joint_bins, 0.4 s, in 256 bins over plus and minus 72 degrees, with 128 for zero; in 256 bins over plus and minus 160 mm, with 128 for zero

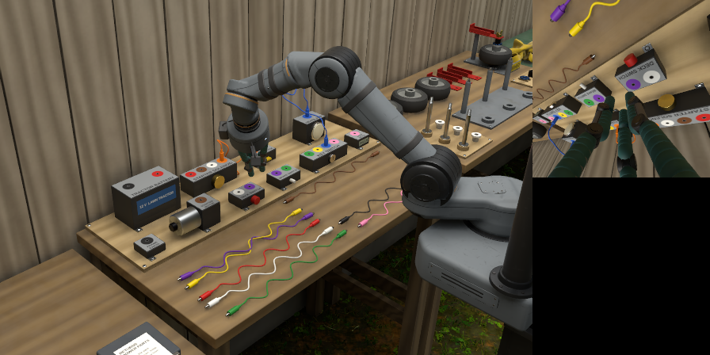R joints -43 24 43 79 -52 64 13, 673 131 111, 28 -40 -88, -8 90 -43, 21. Torso joints 722. Base. Camera -401 1159 937, 61 -61 -50, -70 -71 1

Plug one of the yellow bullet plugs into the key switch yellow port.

132 112 141 116 112 163 88 42 128 128 128 128
